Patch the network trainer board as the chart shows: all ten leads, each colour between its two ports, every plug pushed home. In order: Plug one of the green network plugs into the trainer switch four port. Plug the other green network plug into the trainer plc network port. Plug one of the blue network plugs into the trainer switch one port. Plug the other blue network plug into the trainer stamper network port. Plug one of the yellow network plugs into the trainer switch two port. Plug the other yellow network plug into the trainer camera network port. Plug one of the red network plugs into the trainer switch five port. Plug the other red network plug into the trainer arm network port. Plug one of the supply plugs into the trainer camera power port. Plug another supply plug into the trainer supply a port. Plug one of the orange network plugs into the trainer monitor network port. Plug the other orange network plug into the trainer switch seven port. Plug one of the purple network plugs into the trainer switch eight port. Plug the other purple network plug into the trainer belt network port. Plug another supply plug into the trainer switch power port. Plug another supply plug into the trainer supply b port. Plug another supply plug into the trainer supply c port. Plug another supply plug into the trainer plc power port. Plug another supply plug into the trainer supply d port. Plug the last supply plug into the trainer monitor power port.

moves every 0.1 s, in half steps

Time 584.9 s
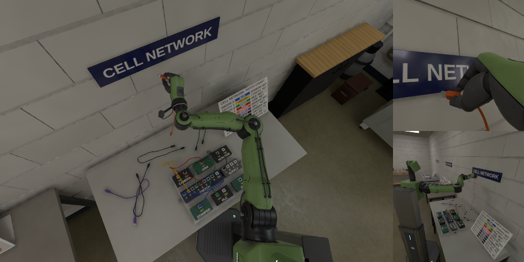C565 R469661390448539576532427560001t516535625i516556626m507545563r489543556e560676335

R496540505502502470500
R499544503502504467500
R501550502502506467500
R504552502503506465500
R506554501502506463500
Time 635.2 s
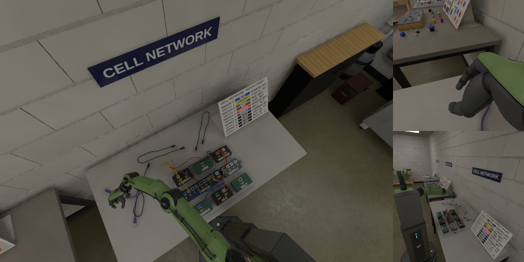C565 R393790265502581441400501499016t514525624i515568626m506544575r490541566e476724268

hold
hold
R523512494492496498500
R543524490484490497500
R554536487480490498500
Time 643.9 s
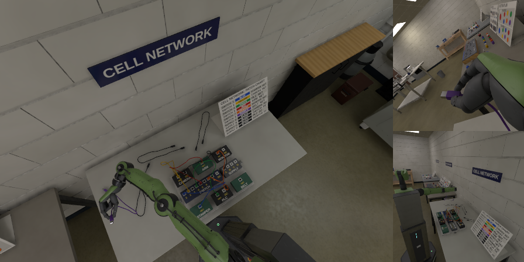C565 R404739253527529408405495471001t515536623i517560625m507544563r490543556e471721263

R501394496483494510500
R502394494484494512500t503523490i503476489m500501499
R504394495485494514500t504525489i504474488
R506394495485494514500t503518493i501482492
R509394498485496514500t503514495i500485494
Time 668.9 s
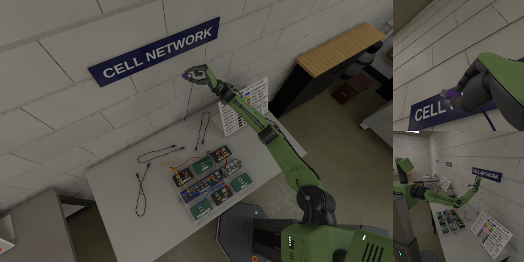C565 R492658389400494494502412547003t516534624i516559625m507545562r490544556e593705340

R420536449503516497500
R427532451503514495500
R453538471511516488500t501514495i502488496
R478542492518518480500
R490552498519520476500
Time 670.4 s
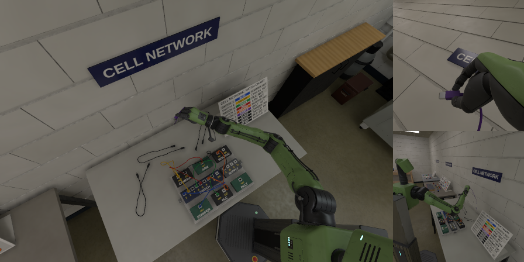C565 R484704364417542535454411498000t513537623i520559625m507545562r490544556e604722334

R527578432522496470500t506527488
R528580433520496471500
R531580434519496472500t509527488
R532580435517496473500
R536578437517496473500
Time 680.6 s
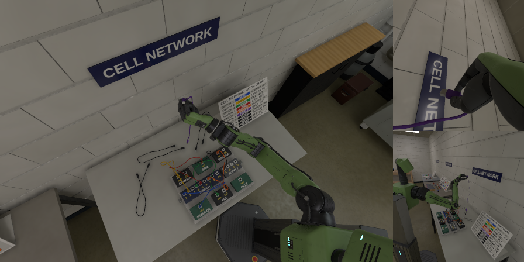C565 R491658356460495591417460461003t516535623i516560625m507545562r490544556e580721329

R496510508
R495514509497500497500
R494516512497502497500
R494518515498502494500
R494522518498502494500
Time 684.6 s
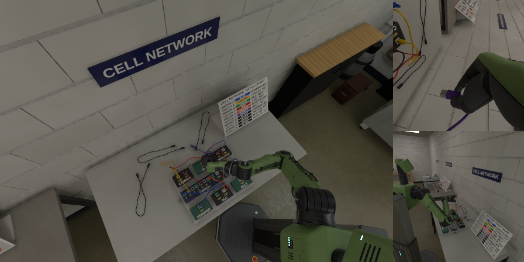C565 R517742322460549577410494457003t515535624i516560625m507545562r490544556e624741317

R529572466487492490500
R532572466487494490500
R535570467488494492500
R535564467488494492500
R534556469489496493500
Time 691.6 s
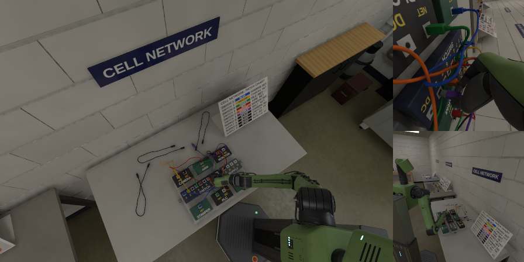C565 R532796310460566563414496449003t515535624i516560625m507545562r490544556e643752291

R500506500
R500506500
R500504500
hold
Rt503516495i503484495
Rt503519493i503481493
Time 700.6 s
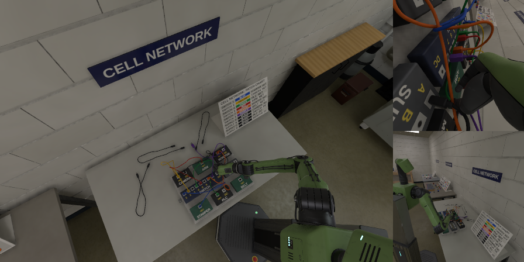C565 R540799326463572558412492454007t515531624i515562626m506543574r490540566e646739310

R496498511501500502500
R486496524503502503500
R479504535504504505500
R475520539505504506500
R479520528504504505500t500501500
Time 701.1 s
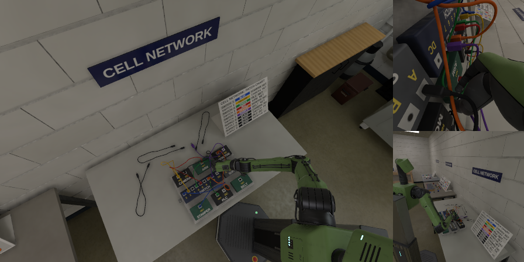C565 R535801333463570561411491456009t514529624i515562626m506543574r490540566e642741310

R489510509
hold
hold
Rt500501500i500499500
R498500501t501506500i501494500
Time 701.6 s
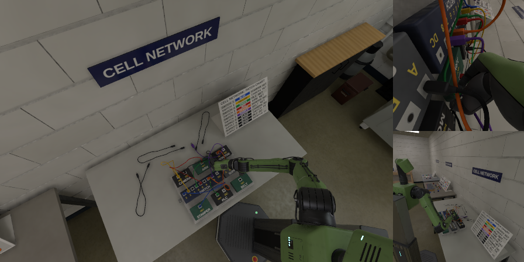C565 R534802335463569562410490457008t515530624i515562626m506543574r490540566e641743309

Ri501494500
Rt500505500i501493500
Rt500505500i501493500
Rt500505500i501493499
Rt500505500i501493498
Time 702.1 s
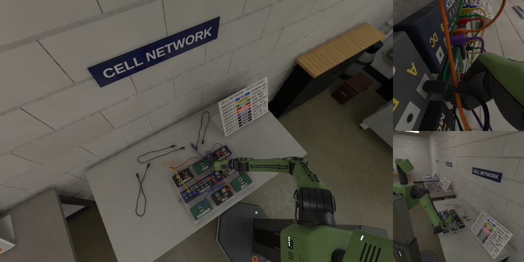C565 R534802335463569562410490457000t515538625i517553626m506543574r490540566e640743309

Rt500506499i501494498
Rt500507499
Rt499507499
Rt500509497i501492498m500500499r500500499
Rt502520491i503480491m500500497r500500497
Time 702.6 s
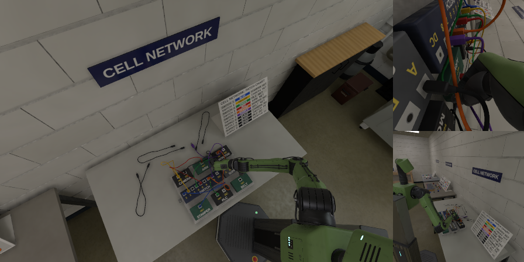C565 R534802335463569562410490457000t515541625i517552626m506543574r490540566e641743309

R499498498t504531485i506470484
R494492502501500502500t504532484i506470483m500500497r500500497
R487484506t503532484m500500497r500500497
R484480508501502502500m500500497r500500497
R485480507501502502500m500500497r500500497
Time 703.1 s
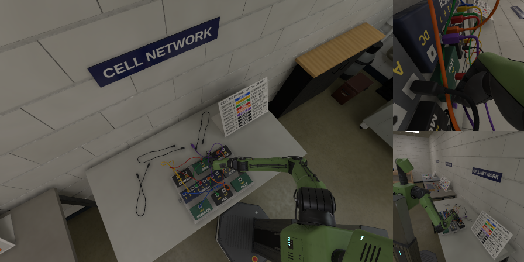C565 R532799336462568563410490457000t515541625i517550625m506543569r490540561e639742310

R487476503m500500497r500501497
R487470497m500500497r500501497
R489468496m500500497
R489472496500500503500r500501498
R493484498m500501498
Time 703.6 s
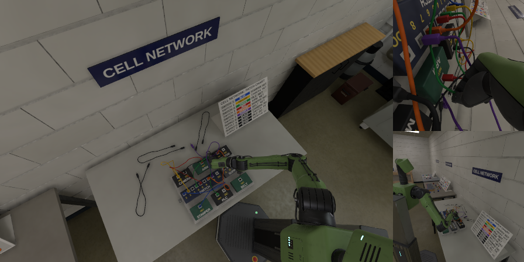C565 R529792336462568563410489457000t515541625i517550625m506543565r490541557e638740313

R496494498r500501499
Rm500501499r500502499
Rm500501499
R500500500
hold
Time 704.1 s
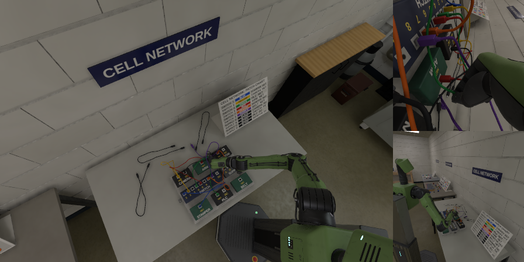C565 R528791335461567563410488457000t515541625i517550625m506545563r490544555e638740313

Rt504527487i505475487m500500501r500499501
Rt502511495i502492496m500499505r500498505
Rt501494499i499509500m500498508r500496507
Rt500488500i497517501m500500506r500499506
Rt500486500i497516500m500500506r500499506
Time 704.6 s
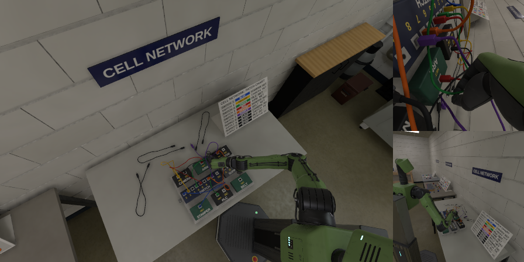C565 R528791335461567563410488457000t515537624i516557625m506544570r490540562e638740314

Rt500491501i499508500m500500502
Rt500497500m500500502
Rm500500502
R507498489500500497500t500501500
R517496476501496494500i499500500
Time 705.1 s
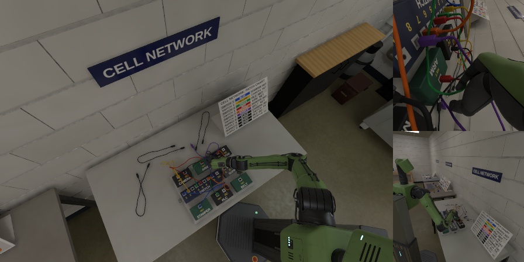C565 R529791335462568563410489457011t515529624i515565625m506544574r490540566e639740313

R523494465501494494500
R525492464499494496500
R525494461499494496500i500499500
R524498457501494494500
R525502451501494494500
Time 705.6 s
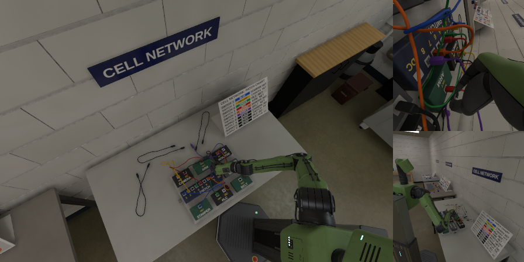C565 R535790325462570561412494452010t515529624i515565625m506544574r490540566e644738312

R525502451499494496500
R525500451499494496500
R525500451500494497500
R513506456502496499500
R497516461504498502500
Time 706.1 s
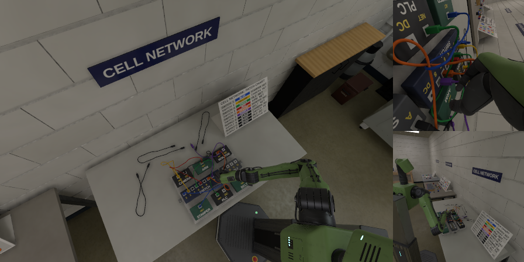C565 R541791312461571559415497448010t515529624i515564625m506544574r490540566e650741304

R487520465505498503500
R483522467
R481522480503500503500
R480524501503502503500
R481524515
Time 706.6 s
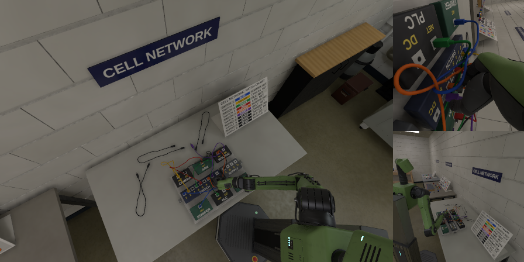C565 R536797306459567562415496448010t515529624i515564625m506544574r490540566e647751289

R487524519501502502500
R490516513
R497508505
hold
hold
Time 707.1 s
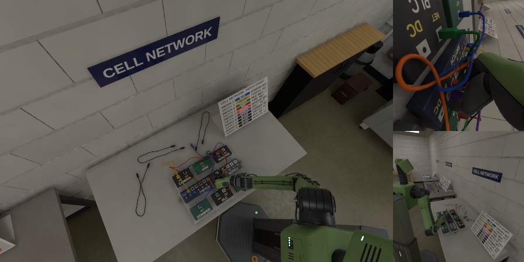C565 R534800308459566562414496448010t515529624i515564625m506544574r490540566e644752288

hold
R491494505496506493500
R484488505496512488500t500504500i500501500
R485490504498510491500t500505500
hold
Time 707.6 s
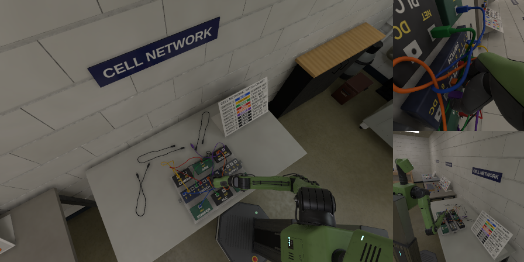C565 R533799309467570563412500453006t515532624i516562625m506544574r490540566e641754288

Rt500504500
Rt500504500
Rt500501500
Rt501507498i500496499m500500499r500500499
Rt501513495i501489497m500500497r500500497
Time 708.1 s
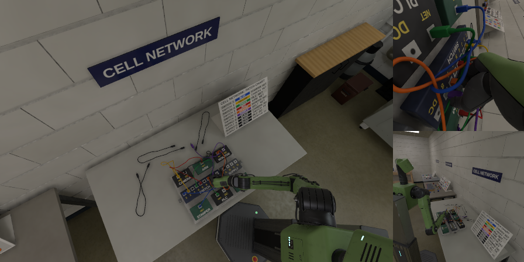C565 R533799309467570563411500453003t515535625i516562625m506544574r490540566e641754288

Rt502517494i502485496
Rm500500497r500500497
Ri502486495m500500497r500500497
Rt502517494i502486495m500500497
Rm500500497r500500497
R497500503500500500500t502521492i503483493m500500497
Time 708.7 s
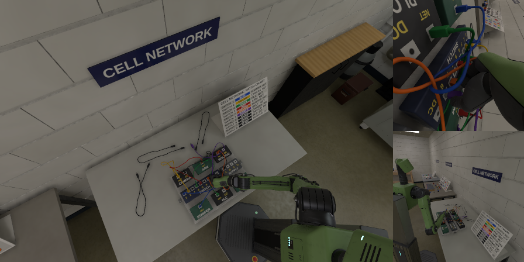C565 R532799309467570563411500454001t515536624i516560625m507544568r490540560e641754288

R503508503t504531485i505473487m500500497r500501497
R508516504t504534483i505470485m500500497
R511520504499500498500m500500497
R511522507m500501498r500501499
R510524510m500501498
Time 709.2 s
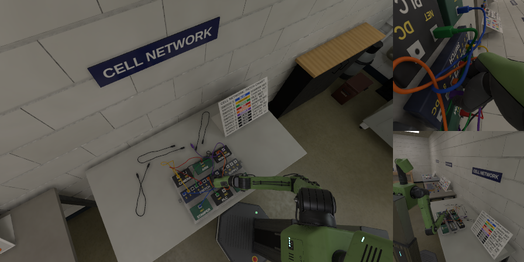C565 R533800309465570563412499453000t513538623i515561625m507545563r490542557e642753288

R510526510
R509528508r500501499
hold
R506520508
hold
hold
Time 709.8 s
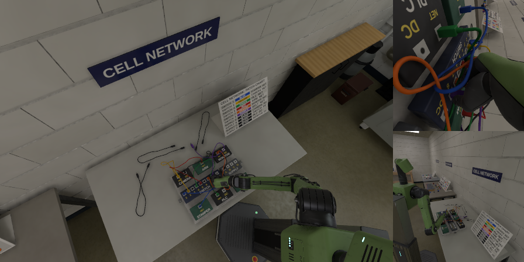C565 R533801309465570563412498453000t512539623i515563625m507545562r490543556e642753288

R503510503
R500502500
R497500500
R499500498
R500504500
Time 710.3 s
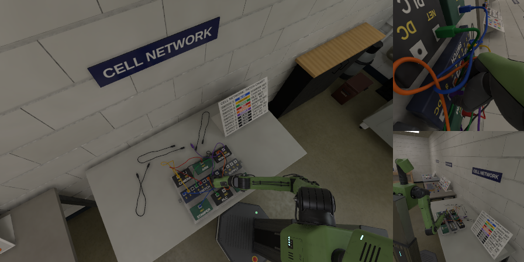C565 R533801309467570563412500453000t513539623i516562625m507545562r490543556e641754287

R503508500
R503506500
R500504500t506531485
Rt505522490i504475489m500500502r500499502
Rt503505498i501490497m500499507r500498506
Rt502493501i499501500m500497509r500497507
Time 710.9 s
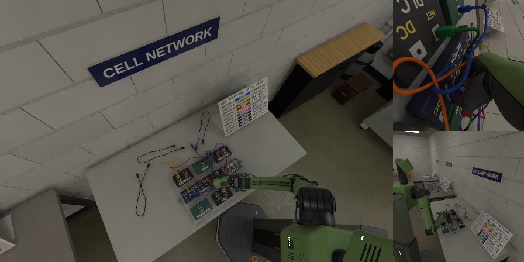C565 R533801309466570563412499453000t514538623i519562625m507544565r490541558e641754287

Rt501491501i497503500m499499508r500498507
Rt502491501i498503500m499500505r500500505
R501500502t501495500i498502500
Rt500499500
R498500501
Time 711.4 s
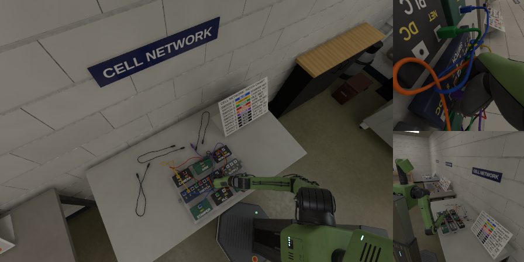C565 R533801309467570563412500453010t515528624i515565625m506543574r490540566e642754287

hold
Rt500501500
R500498500
R502488493
R506474485i499500501
R506456482
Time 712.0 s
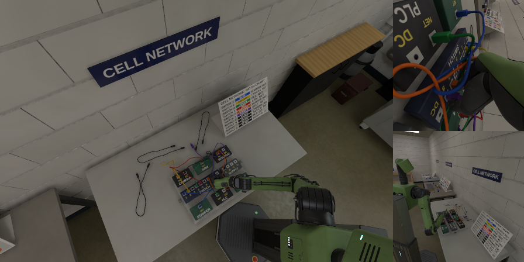C565 R534797307467571562412500453010t515529624i515565626m506543574r490540566e643753287

R507440484500500500500i500499500
R507424487498502501500
R505416496497506500500t500497500i500502499
R495424522493516501500t500495500i500504499
R485438551488526502500i500504500
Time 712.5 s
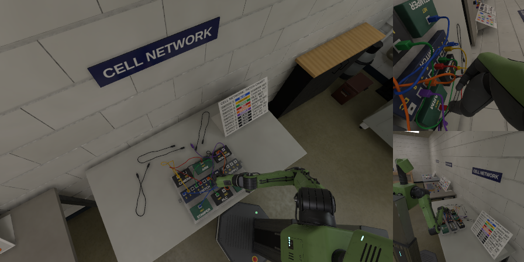C565 R535777308471573562408498460014t515526624i515567625m506543574r490540566e643749296

R479456569485532504500
R478470575487534506500
R481474578488534507500
R484474575489534509500
R485472574489534509500
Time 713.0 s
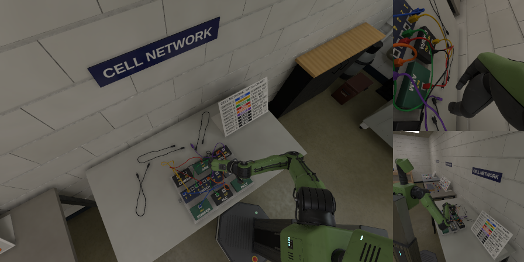C565 R531770328486579559401488492016t515525624i515569625m506543574r490540566e634739316

R487474575490536510500
R488474574490534510500
R491474572492534512500
R496474571493534513500
R498472571493534513500
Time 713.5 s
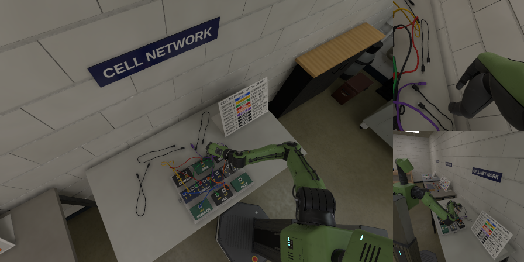C565 R529764347495583555406478526016t515525624i515569625m506543574r490540566e628730327

R501474571493534513500
R502474568494534515500
R504474569495532517500
R506474567495532517500
R507476566495532517500
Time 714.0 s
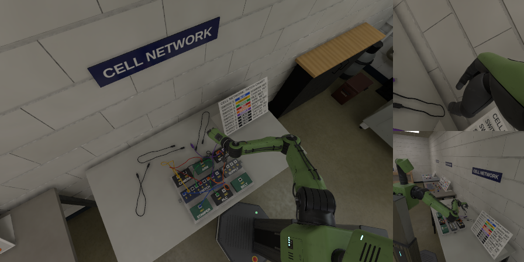C565 R531758365499586552423467555016t515525624i515569625m506543574r490540566e625722333

R510476566497532518500
R513474567497532518500
R513476564497532518500
R516476564498532520500
R518476563498532520500
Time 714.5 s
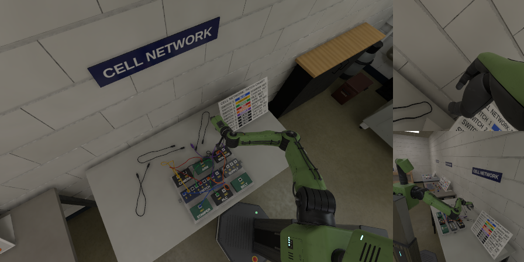C565 R534752383499587549451457575016t515525624i515569625m506543574r490540566e622717336

R519476562498532520500
R519476555500528518500
R514484533499516511500
R506492511501506504500
hold
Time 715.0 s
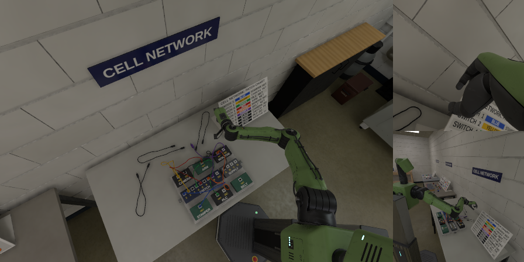C565 R537749392497587549469453582016t515525624i515569625m506543574r490540566e620714338

R502500499
B500500501
R500500500 B500500509
B499500523
R498500497 B499500540
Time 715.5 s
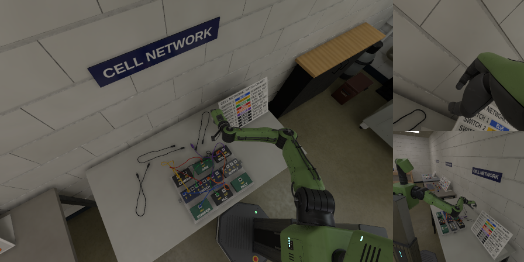C565 R530748389495587549465452581016t515525624i515569625m506543574r490540566e617714338

B500500554
R495498496 B500500563
B499500567
R499500498500500500500 B499500568
B499500565
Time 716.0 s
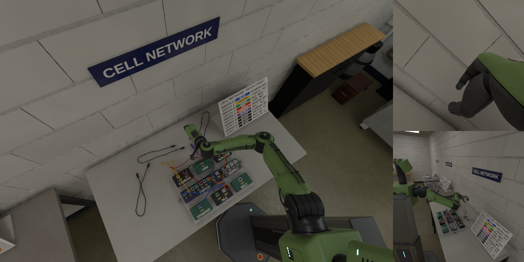C565 R490748361484587546447453570016t515525624i515569625m506543574r490540566e588715333

B499500556
B499500544
B499500529
R503500503 B499500513
hold
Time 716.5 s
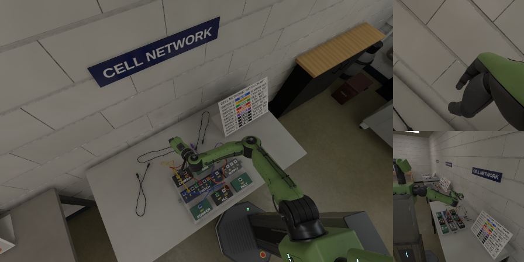C565 R474748345478587544439453563016t515525624i515569625m506543574r490540566e572714328

hold
hold
hold
hold
R500502500
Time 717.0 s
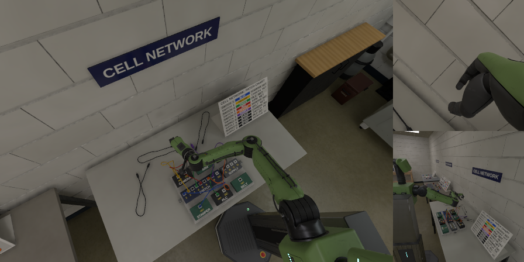C565 R474748345478587544439453563016t515525624i515569625m506543574r490540566e572714328

R502510499e500512500
R502524499e500524500
R500536500e500536500
R498546499e499544498
R498552499e501550498
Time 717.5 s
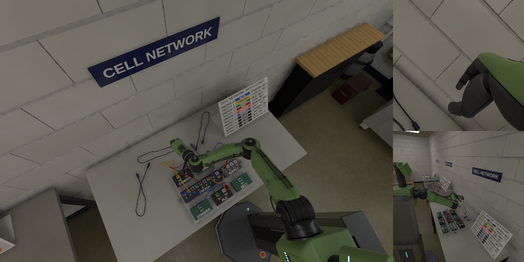C565 R474758345478587544439453563016t515525624i515569625m506543574r490540566e572721328

R499550498e499548498
R500548500e500546500
R499544498e500544500
R499544498e500544500
R499546498e500544500
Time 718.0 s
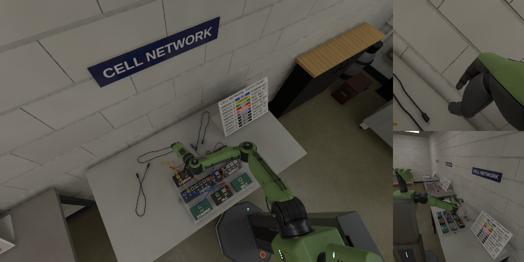C565 R474770345478587544438453563016t515525624i515569625m506543574r490540566e572734328

R500546500e500546500
R500546500e499546498
R499544498e500544500
R499542498e500544500
R498536499e498542501
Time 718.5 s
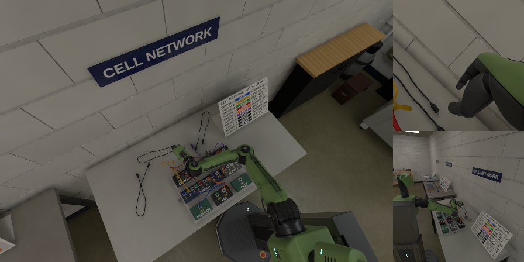C565 R474783345478587544439453563016t515525624i515569625m506543574r490540566e572747328

R498526499e498534501
R500514500e498516501
hold
hold
hold
R500500500
